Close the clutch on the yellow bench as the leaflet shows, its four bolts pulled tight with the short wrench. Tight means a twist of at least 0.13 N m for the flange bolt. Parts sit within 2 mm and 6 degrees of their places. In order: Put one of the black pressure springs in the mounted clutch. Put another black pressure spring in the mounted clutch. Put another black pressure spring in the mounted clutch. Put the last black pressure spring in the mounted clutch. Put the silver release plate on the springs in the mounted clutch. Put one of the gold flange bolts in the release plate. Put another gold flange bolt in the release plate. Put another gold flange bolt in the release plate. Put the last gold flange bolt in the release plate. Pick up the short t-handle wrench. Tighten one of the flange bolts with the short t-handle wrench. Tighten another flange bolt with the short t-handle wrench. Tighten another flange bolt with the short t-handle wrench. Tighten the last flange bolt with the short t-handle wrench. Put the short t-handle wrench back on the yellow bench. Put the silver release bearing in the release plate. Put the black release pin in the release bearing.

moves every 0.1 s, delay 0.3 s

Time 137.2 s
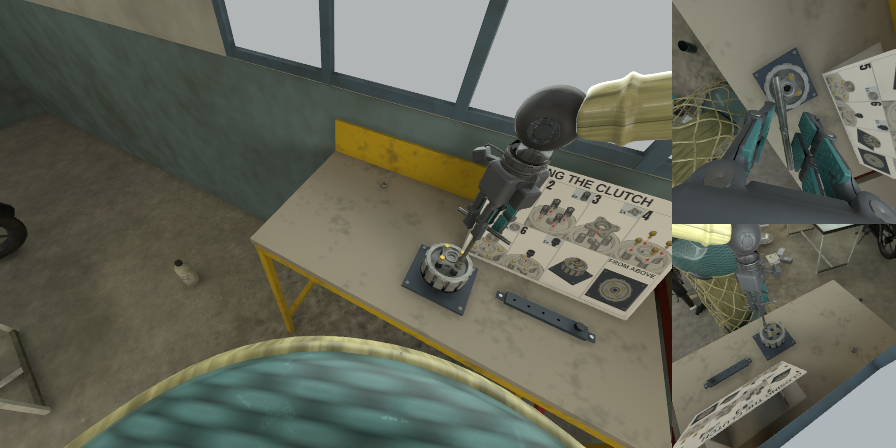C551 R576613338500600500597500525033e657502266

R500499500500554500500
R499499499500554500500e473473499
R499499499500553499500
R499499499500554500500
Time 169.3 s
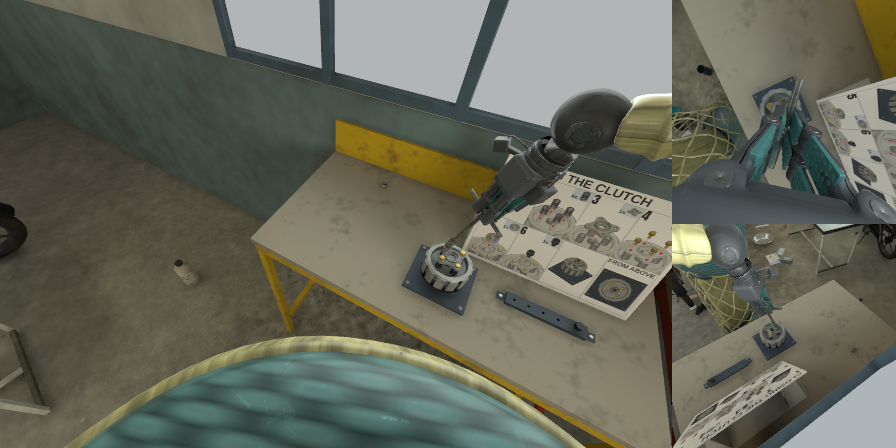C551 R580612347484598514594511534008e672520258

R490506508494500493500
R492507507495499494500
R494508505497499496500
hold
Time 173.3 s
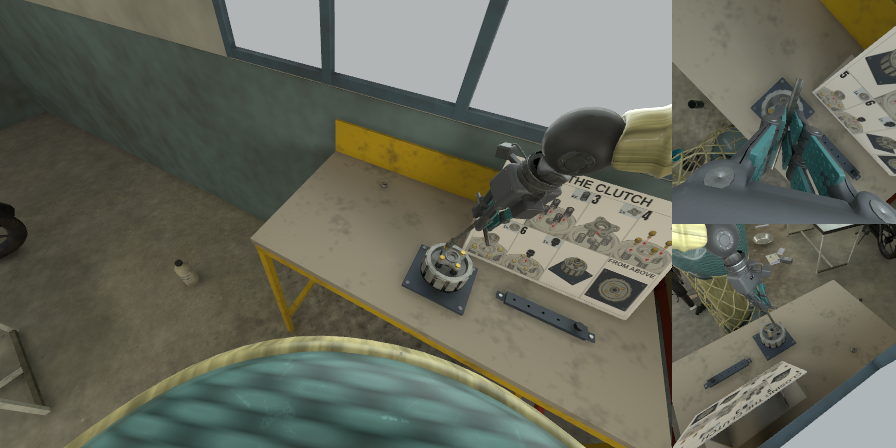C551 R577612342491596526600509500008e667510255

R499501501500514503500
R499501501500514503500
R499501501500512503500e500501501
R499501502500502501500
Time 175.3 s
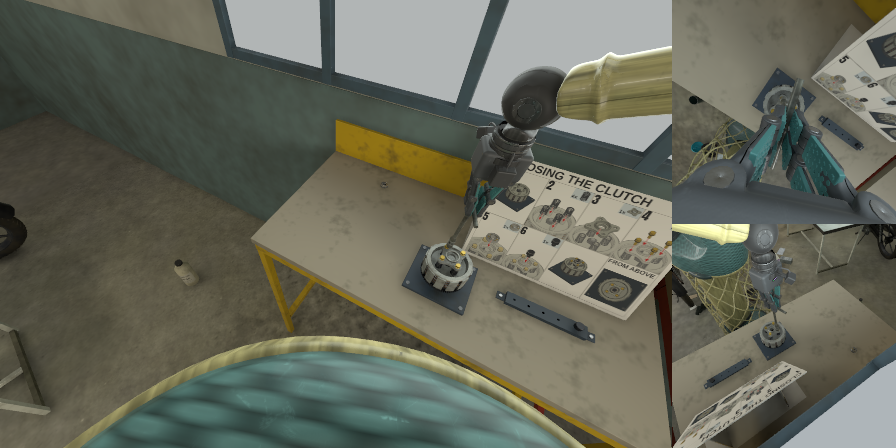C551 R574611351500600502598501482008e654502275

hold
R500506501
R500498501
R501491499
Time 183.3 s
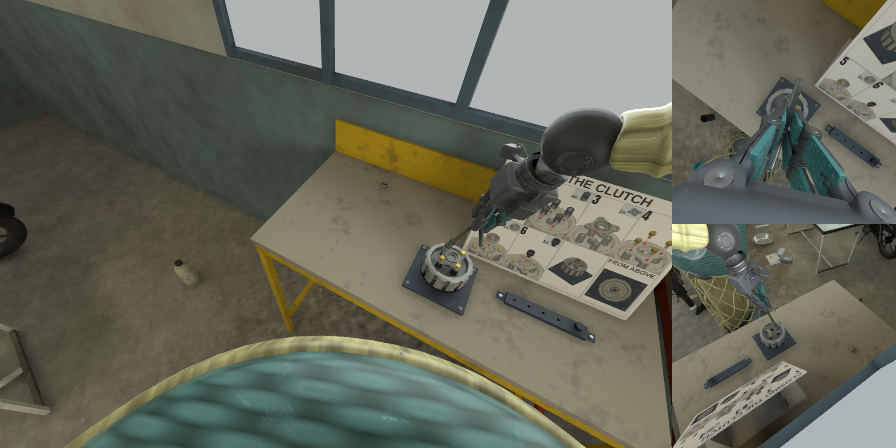C551 R577613341490596525598514483008e667509255

R499500502503490497500
R499501501502498499500
R499501501501507501500
R500501501501510503500e501503499
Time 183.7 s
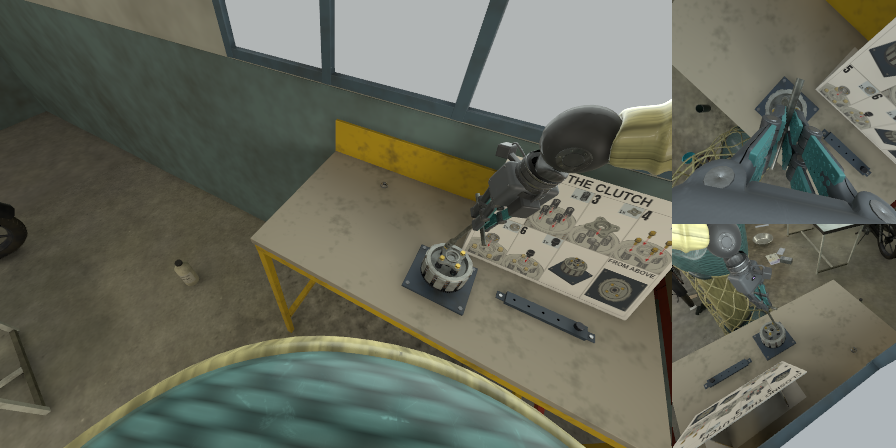C551 R576612342489597524599512496008e667510256

R500501502500511503500
R500501502500512503500
R499501501501512503500
R499501501501511503500
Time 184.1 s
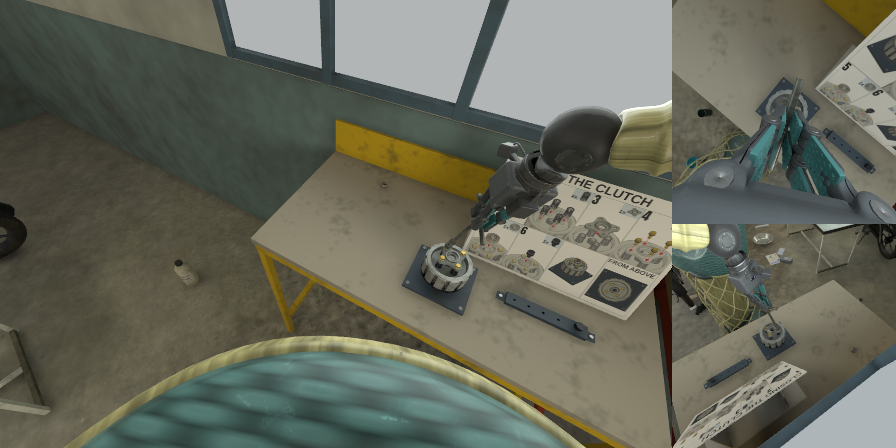C551 R576612342489596525598514488008e667509256

R500501501500509502500
R500501501500502500500
R499502502501494498500
R499502502501490496500e499502505
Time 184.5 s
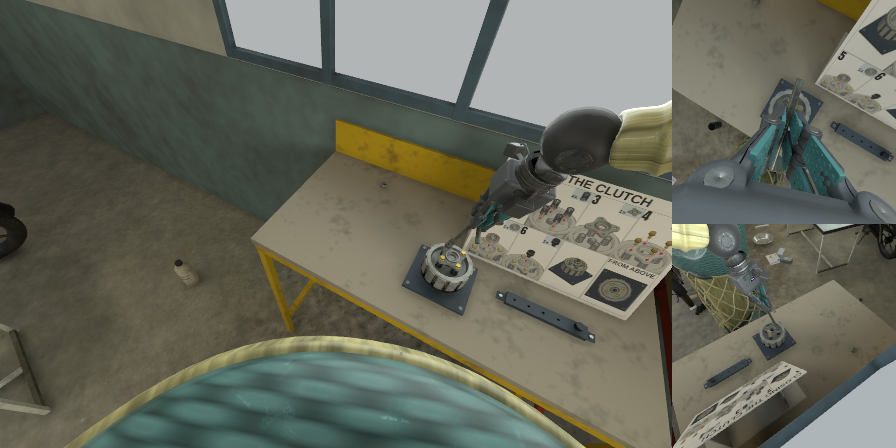C551 R576612342489596525594518472008e666509256

R499502503500490496500
R499502504499494497500
R498502506497498498500
R498503508496499498500
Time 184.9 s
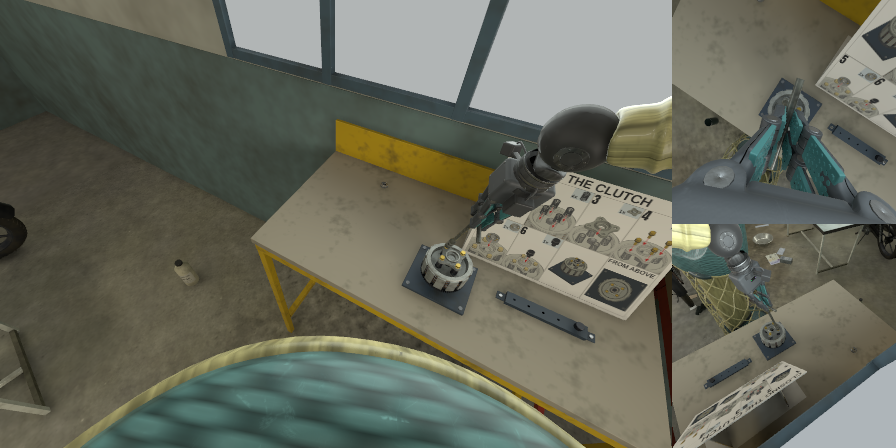C551 R576612343490597524597515480008e666509257

R497503509494500497500
R497503510493500497500
R496504511493500496500
R496506512492500496500
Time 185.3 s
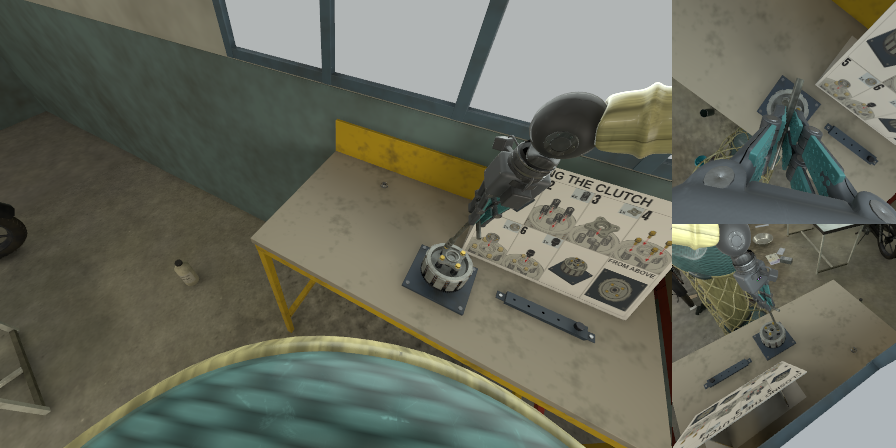C551 R575612345492598518598511483008e663507261

R496507512492500497500
R497508510494500498500
R498508507496500498500
hold
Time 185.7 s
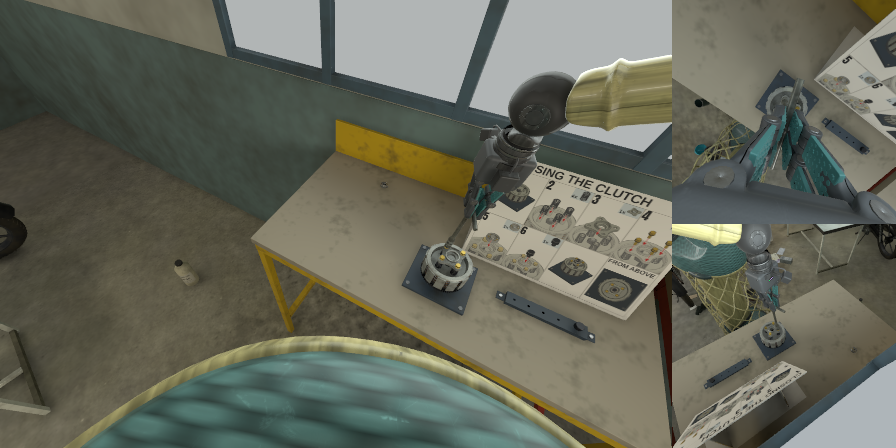C551 R574611350496600505598504482008e656502271

hold
hold
R501502500501500500500
R502497498502500501500
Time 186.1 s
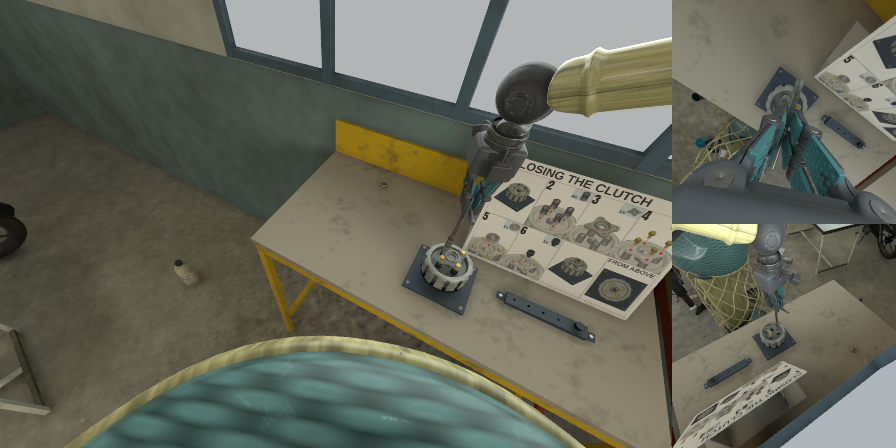C551 R573611352498600500598501482008e652501277

R505498489508500503500
R507499477515500505500e531514456
R508501470518500506500e537522447
R508502473516500506500
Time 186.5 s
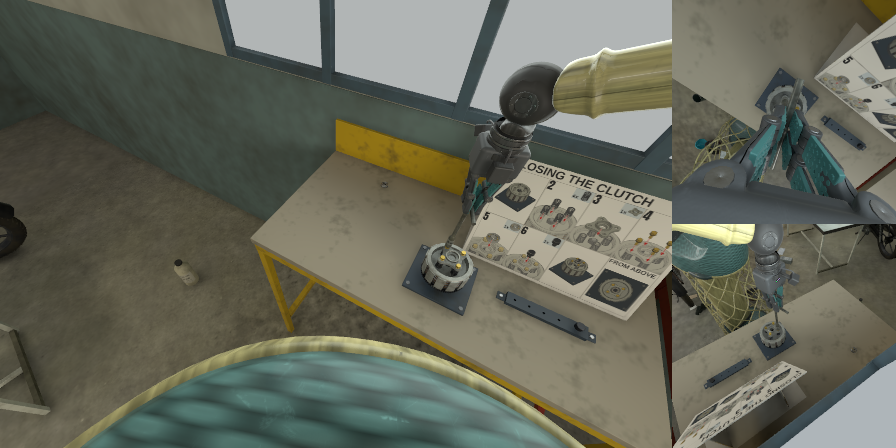C551 R573611351497600502598503482008e652501275

R504504485509500504500
R500504496502500501500
R498502502
R497500503
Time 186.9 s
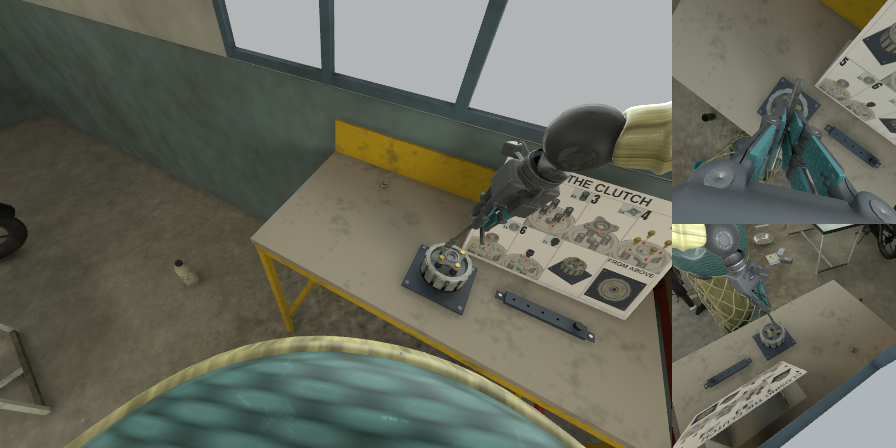C551 R577612342489596525598515484008e666509255

R499499502
R500499502
R499500502
R498500503501500500500
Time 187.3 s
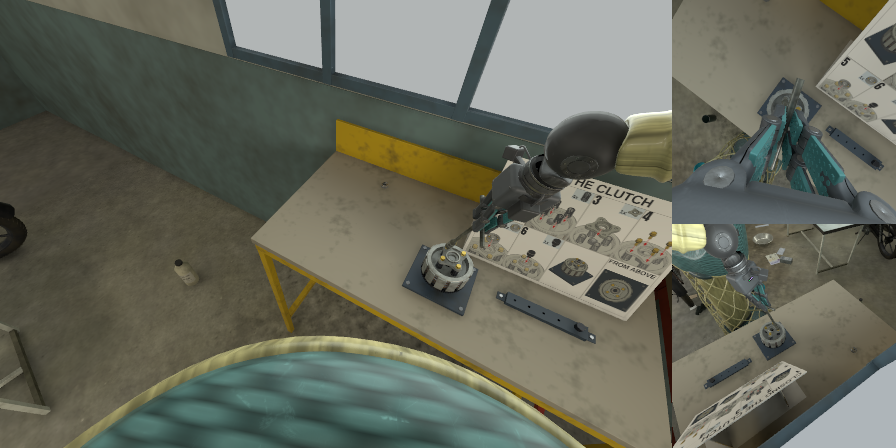C551 R577613341489596526597516484008e668510254

hold
R499500502501501500500
R500500502501508502500
R499500502500515504500
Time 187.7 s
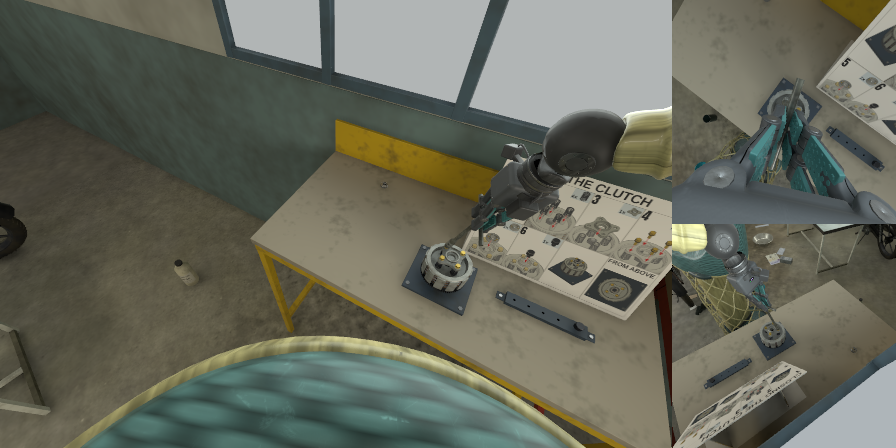C551 R577613342488596526597516484008e667510255

R499500501500517504500
R499500501500518504500
R500500501500518505500e499500499
R500500501500518505500
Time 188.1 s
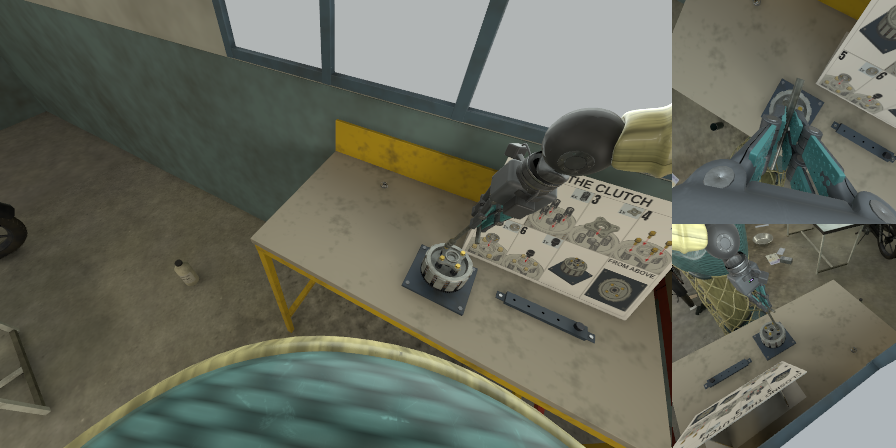C551 R576613342488596526593520470008e667509255

R500500500499518505500
R500499500499518504500
R499499500499518504500e497496501
R499499500499518504500
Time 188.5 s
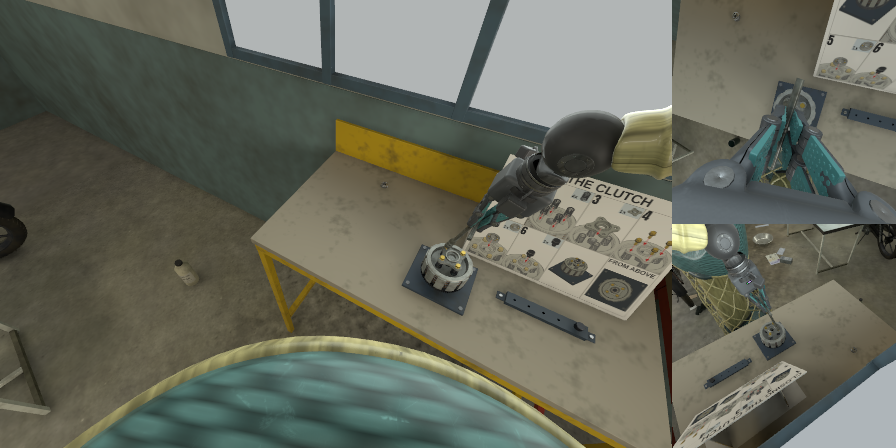C551 R576613342488596527580525446008e666508255

R499499500499518504500
R500499500499518505500
R500499500499517505500
R499499500499517505500e499499500
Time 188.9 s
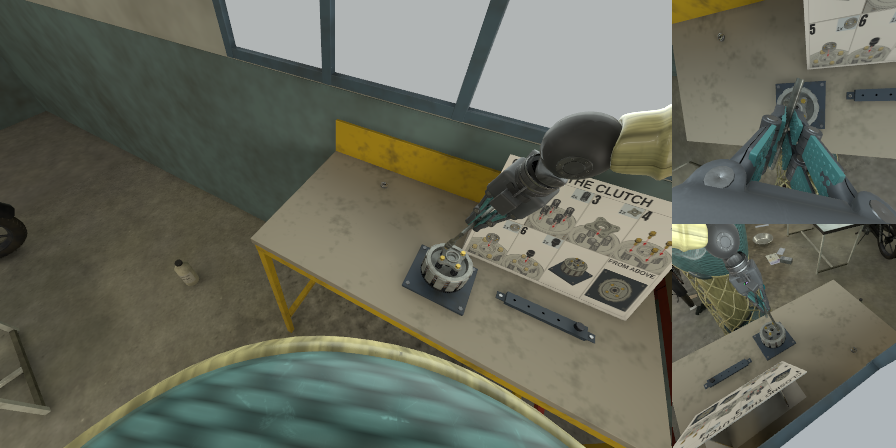C551 R576613342490595528560528425008e665506255

R499499500499518505500
R499500500499516505500
R499500500499505502500
R499500500500495499500
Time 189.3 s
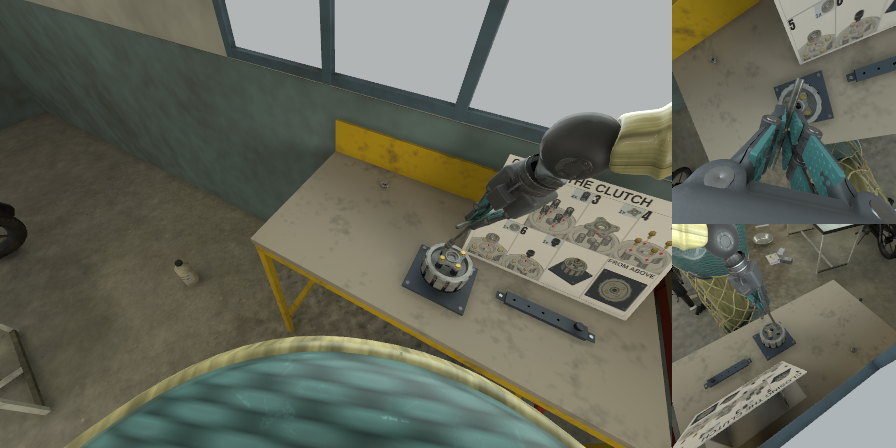C551 R576613342491595529536530412008e663504255

hold
R499500500500498500500
hold
hold
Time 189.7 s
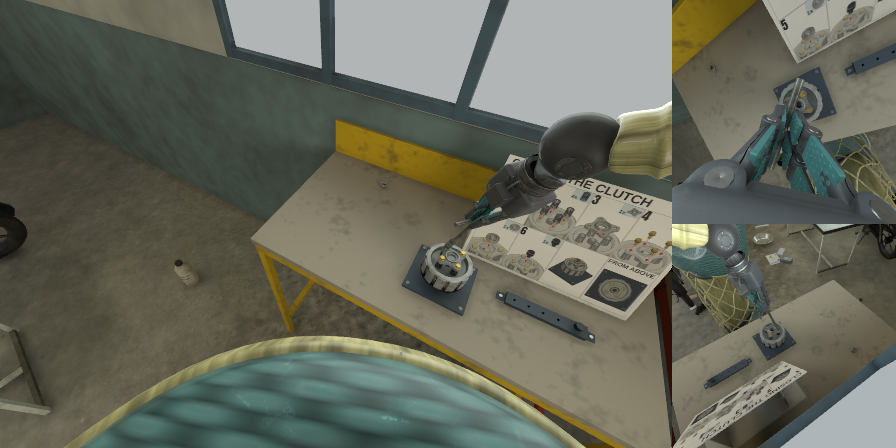C551 R576613342491595529531530410008e663503255

R498499502499499500500
R497499504498499499500
R497499507496500499500
R497499508495500498500
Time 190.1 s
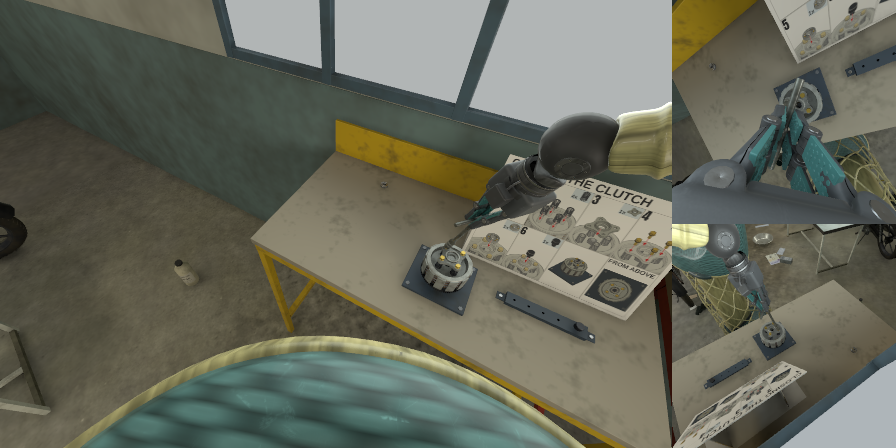C551 R576613342491595528532530410008e663503256

R496499508495500498500
R496499509494500498500
R496500509494500498500e489497519
R496500509494500498500e490498519
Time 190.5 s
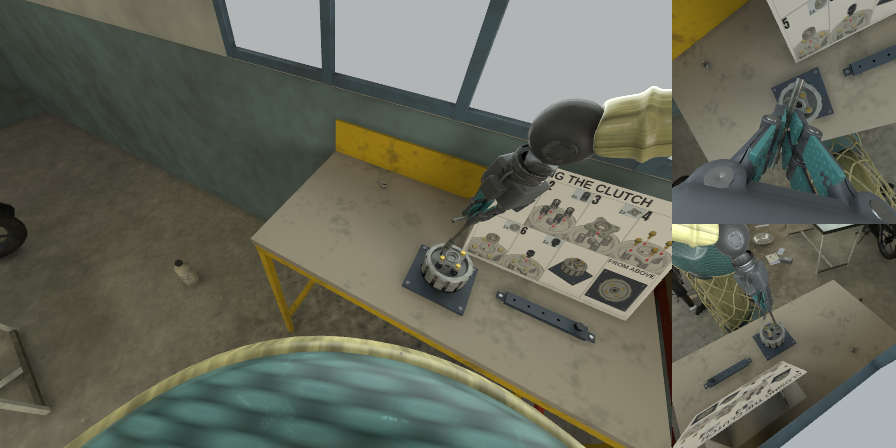C551 R575613345493597522533523408008e659501260

R496500509495500498500e490498518
R497501508495500499500e489499517
R497502506496500499500e491499513
R498502504497500499500e493499510
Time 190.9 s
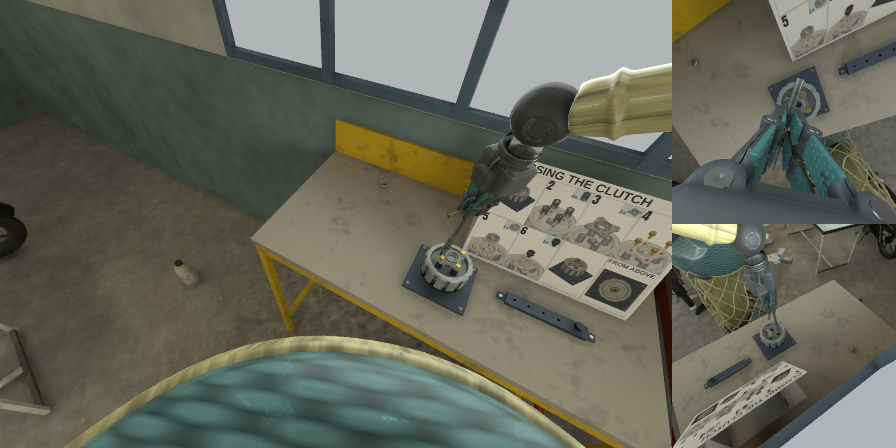C551 R574613349496599512533513407008e654499269

R498502502e497501506
hold
hold
hold
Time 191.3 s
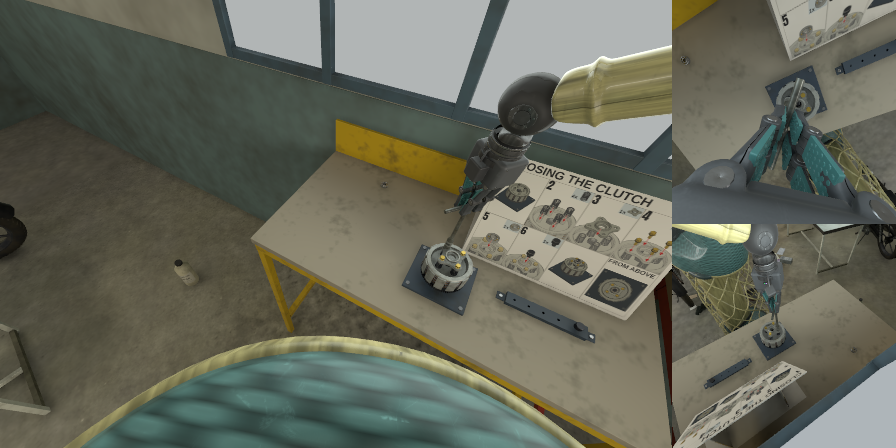C551 R573613352499600507534507406008e650497274

R501502500496500500500
R502502500493504500500
R501502499495522500500
R500502499498541500500e482482503
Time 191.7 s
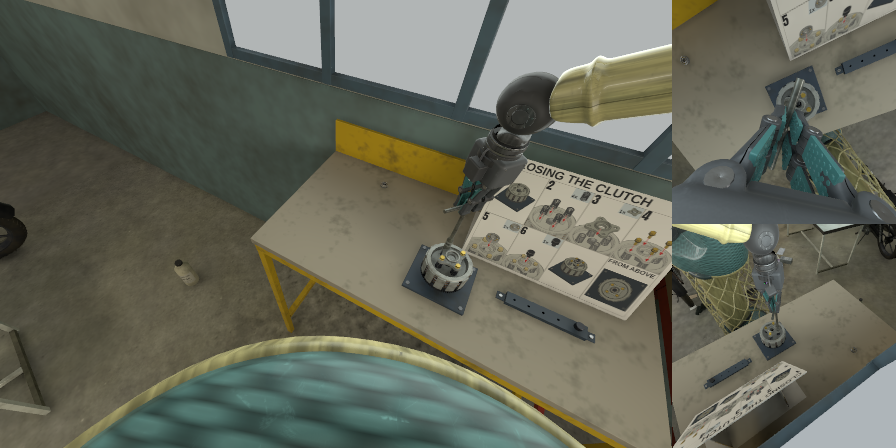C551 R572613352499600507534507406008e650497275

R499502498499550500500
R499502499500551500500
R500502500500551500500e472475501
R500502500499552500500
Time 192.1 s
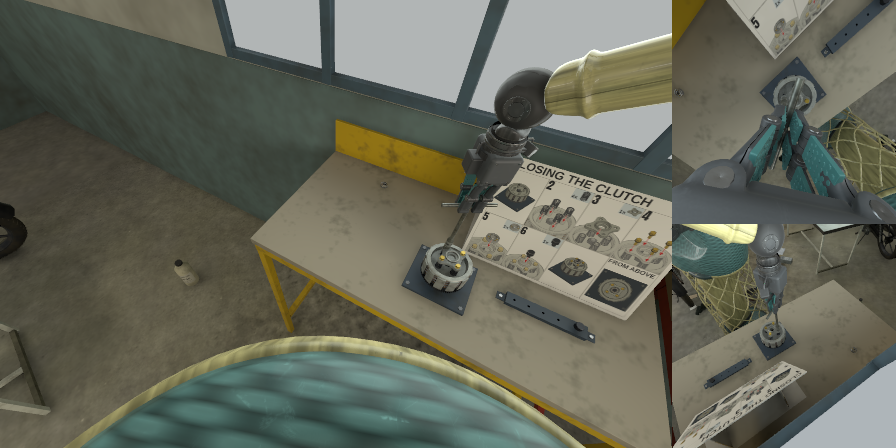C551 R573613352499600501493501400008e645494277

R500502499500552500500
R500502499500551500500e461473502
R500502499499551499500
R501502500499552500500e457476505
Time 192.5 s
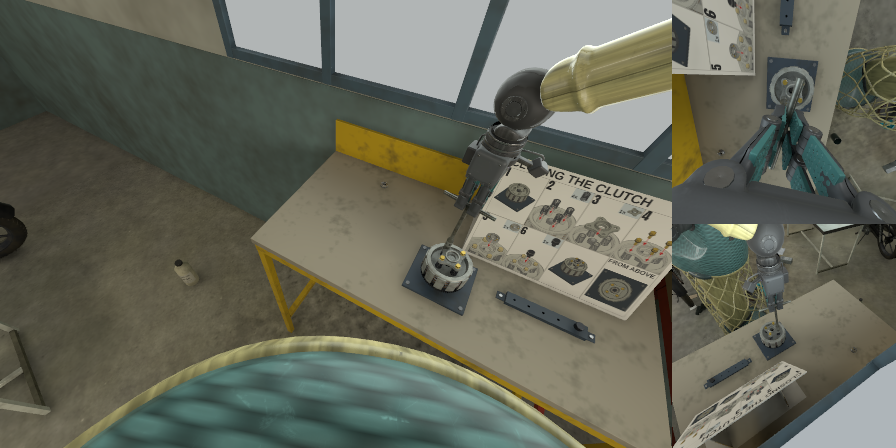C551 R573613352499600501426500433008e634483277

R501502499499552500500
R500502499499551500500e455481505
R500502498499551500500
R500502498499552500500
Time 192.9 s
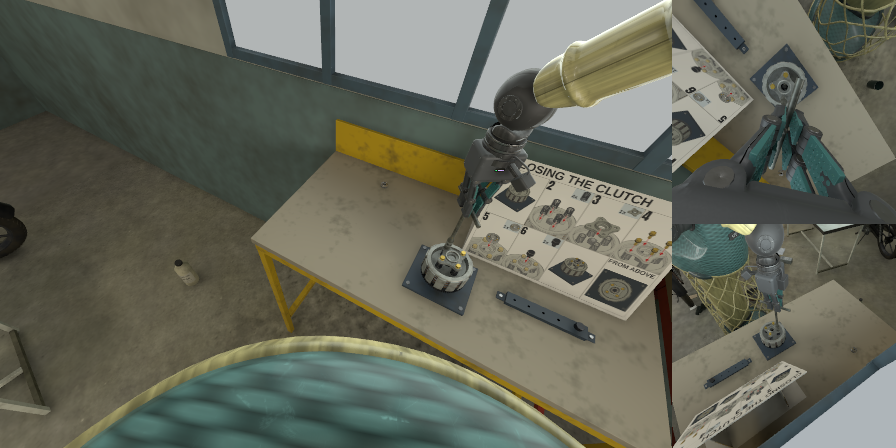C551 R573613352499600502400499504008e617471277

R500502498498551500500e454488507
R500501499499551500500
R500501499499552500500e456492507
R500501499499552500500
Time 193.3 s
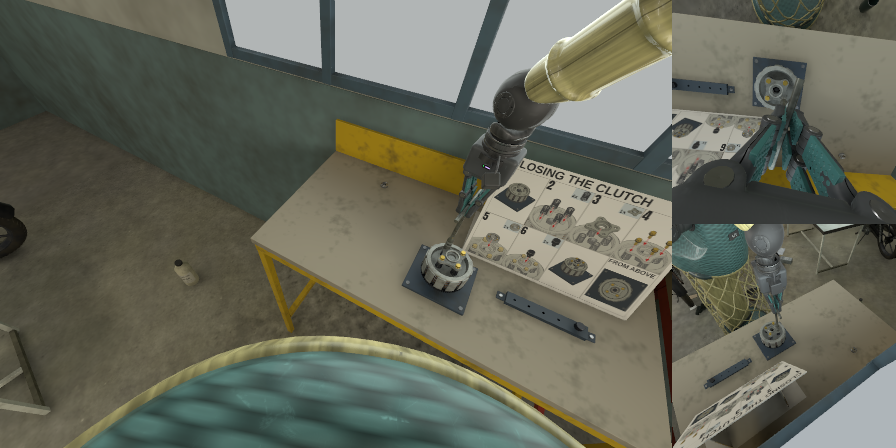C551 R573613352500600502424499566008e596463278

R500501499500551499500
R500502499499547499510e456498506
R500502499499530498507
R501502500500511498500
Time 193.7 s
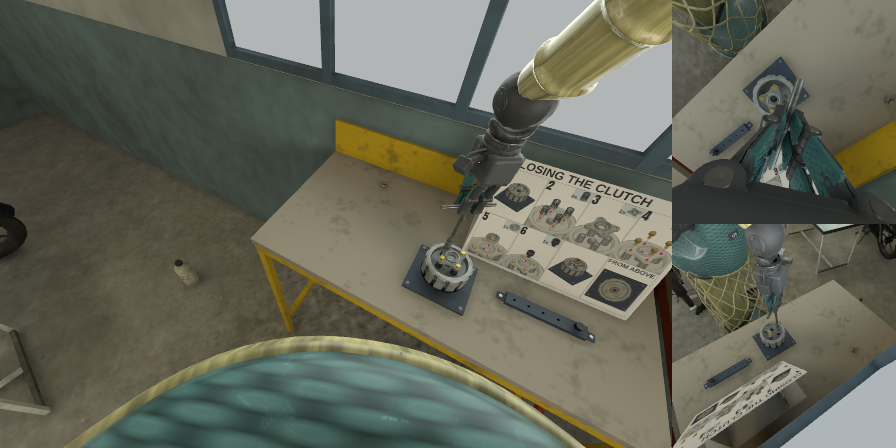C551 R573613352499600500501500600008e578459280

R501500500
R500498499500498500540
R500490499500491500540
R500483500500482500540e516493485
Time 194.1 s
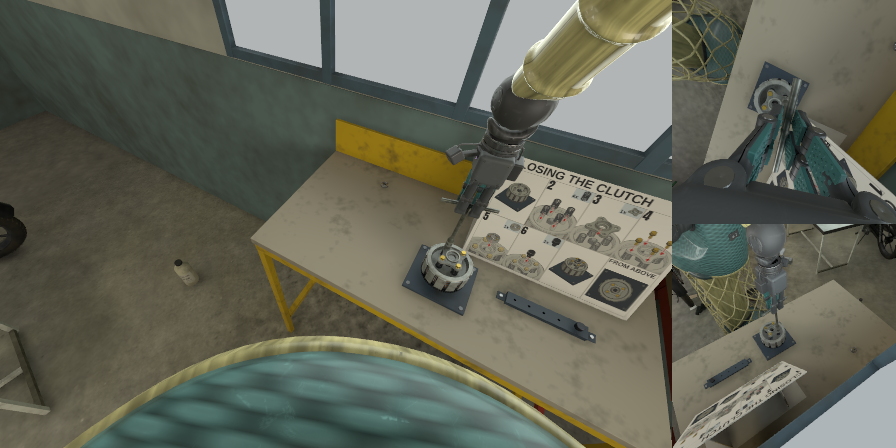C551 R573613352500600500537500593015e566458281

R500486500500466500538e531496487
R500495500500452500500e544502492
R501501501500447500500e550507495
R501501501500446500500
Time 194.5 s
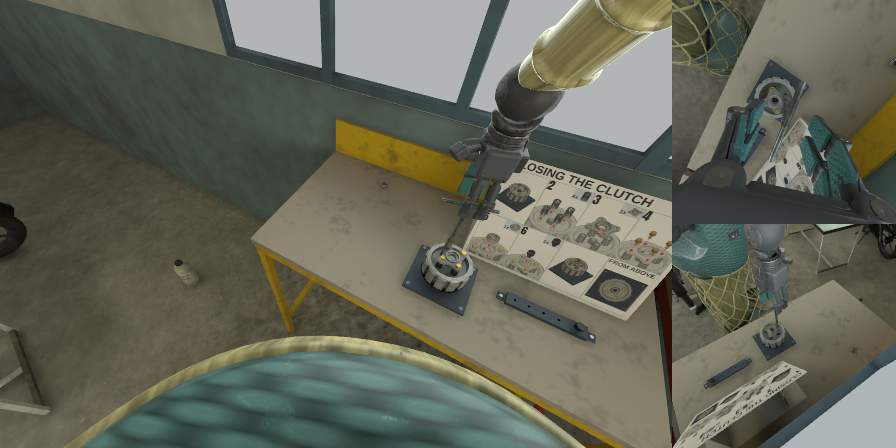C551 R573609352500600500517500599062e569457278

R500500500500445500500
R499499500500445500500e552516496
R499499500500445500500
R501500500500446500500e552522497
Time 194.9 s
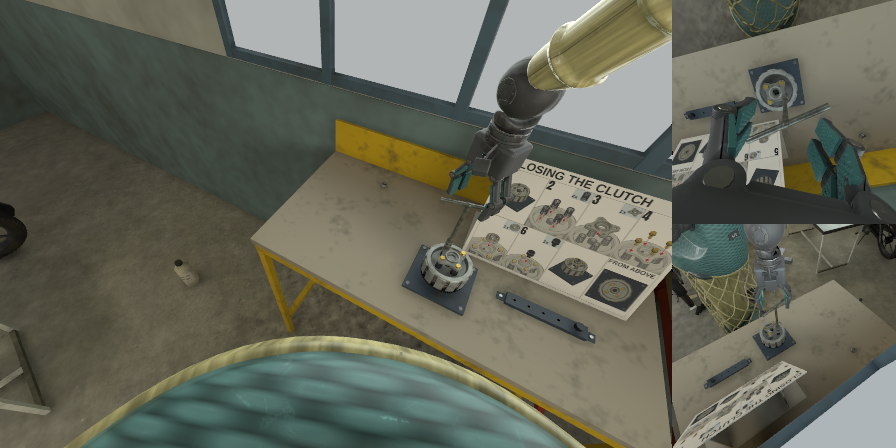C551 R573608352500600500440500580076e589459275

R500501500500446500500
R499500500500446500500e548527499
R499500500500446500500
R500500500500445500500e542530500
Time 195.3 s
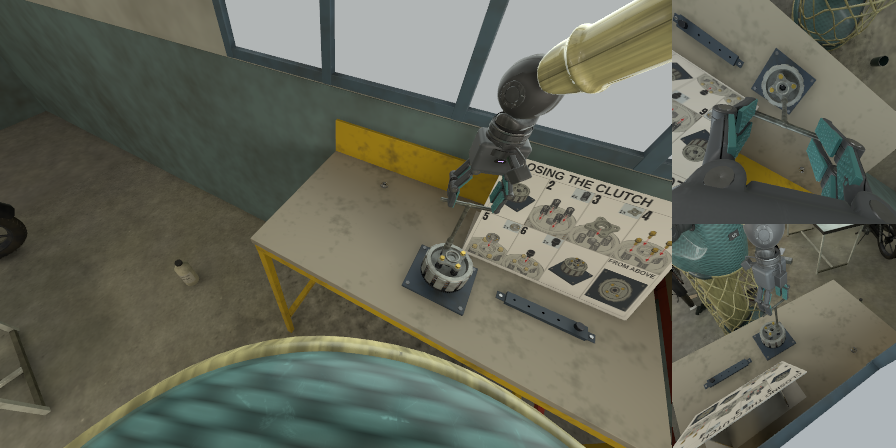C551 R573608352500600501400500509076e611467274

R500500500500446500500
R500500500500446500500e535531501
R499500500500445500500
R500500500500445500500e527530503
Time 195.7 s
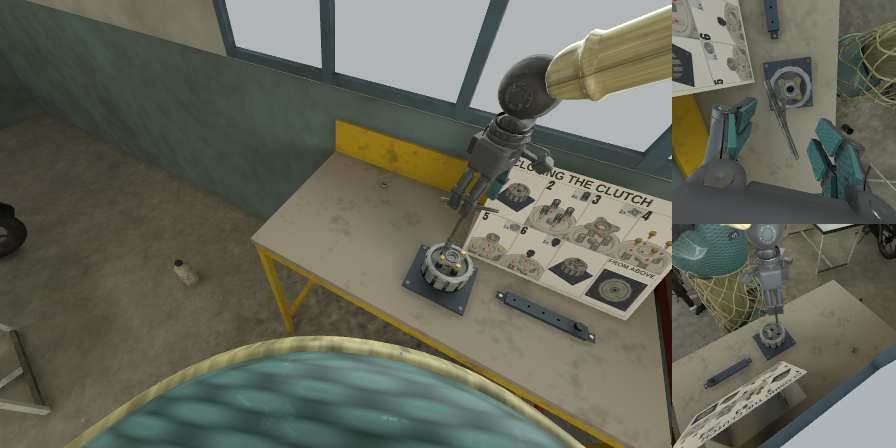C551 R573608352500600501426500433076e631479274

R500500500500445500500
R499501500500445500500e522527503
R499500500500446499500
R500500500500445499500e517523503
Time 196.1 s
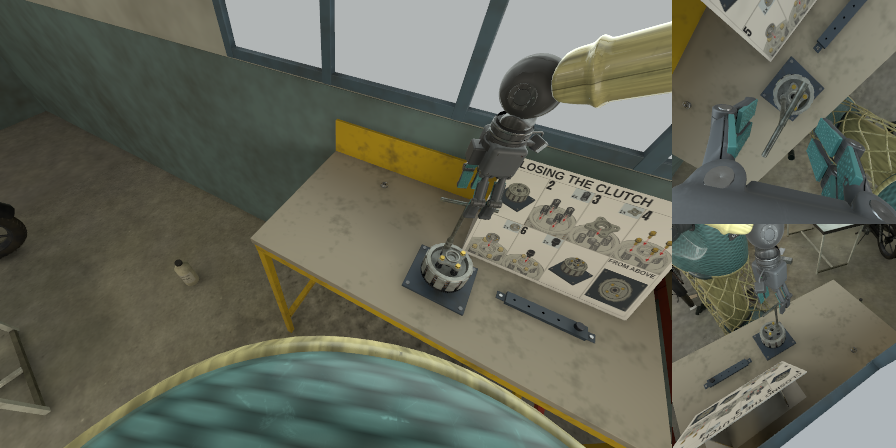C551 R573608352499600500500500400076e645492274

R499500500499446500500
R499500500499447500500e514522503
R500500500500448500500
R500500500500448500500
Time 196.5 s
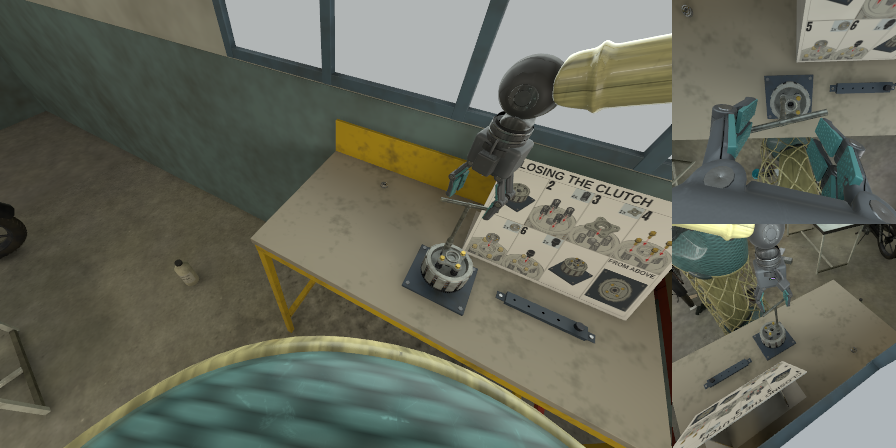C551 R573608352500600500574500433076e654503276

R499500500500448500500e509517503
R499500500500448500500
R500500500500463500500
R500500500500485500500
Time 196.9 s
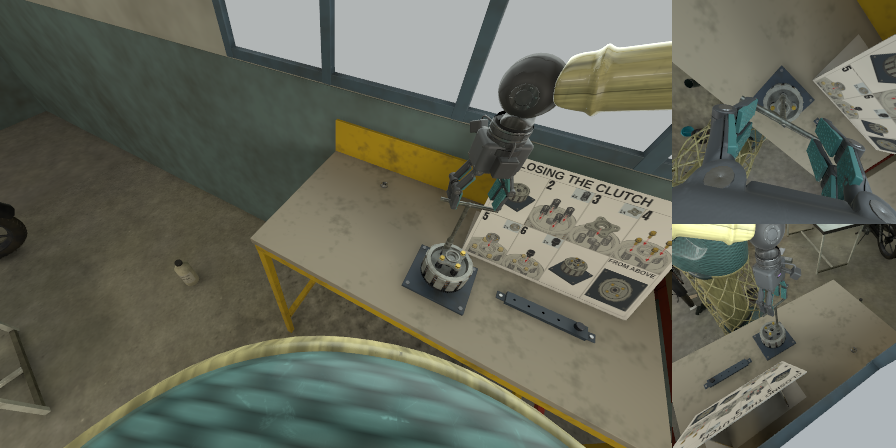C551 R573608352500600500600500506076e658510277

hold
hold
R497507500500492500500e501506505
R497514500500488500460e501509508
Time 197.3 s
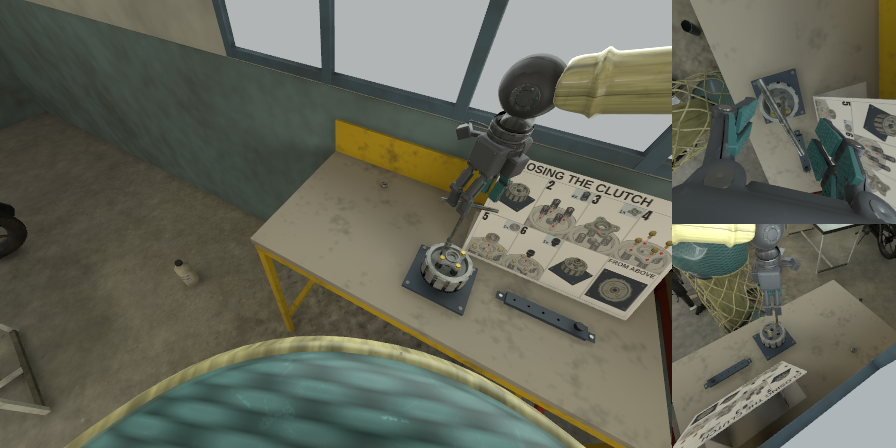C551 R573608352500600500588500547076e661515277

R498511501500510500460e498501505
R498503501500537500460e494491501
R498499500500550500460
R499499499500552500466e492485498
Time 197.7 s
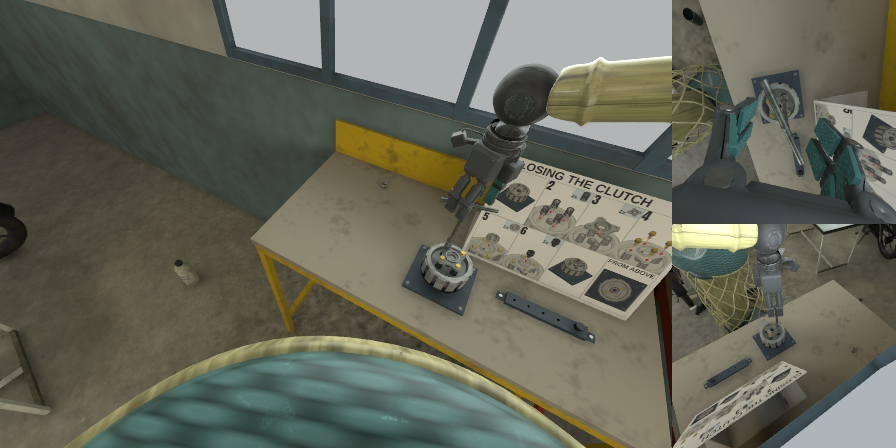C551 R572612352500600499585500553067e661517279

R499499500501552500500
R500500500500553500500
R499499500500554500500e489482498
R499499499500554500500
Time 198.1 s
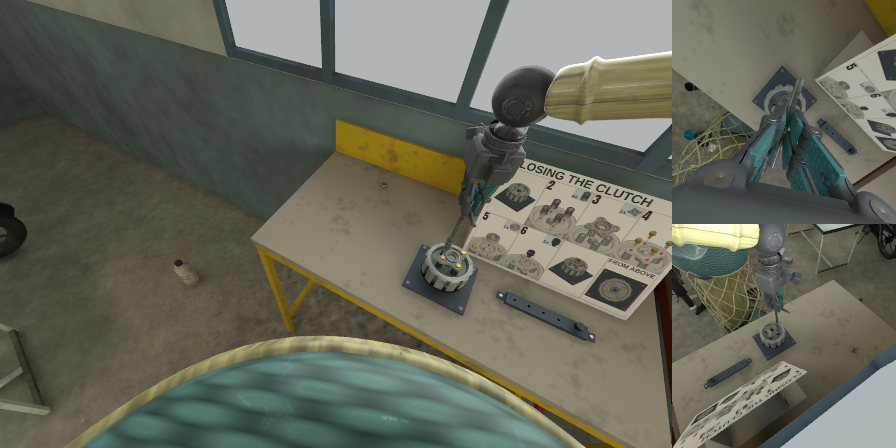C551 R572612352500600499599500483008e658512279

R499499499500554500500e486480498
R499499500500555500500
R499499500500554500500e481477499
R499499500500554500500
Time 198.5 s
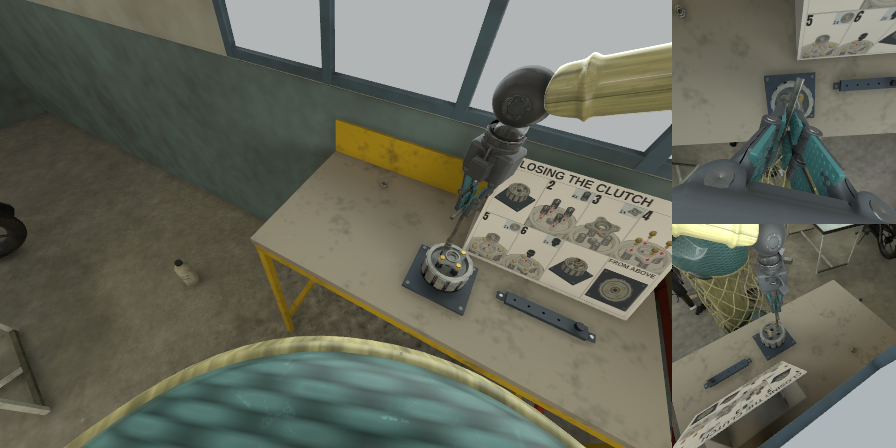C551 R572612352499600500556500417008e653504278

R499499499500554500500e477474499
R499499499500554500500
R499499500499554500500e470472501
R499499500499554499500e467473501
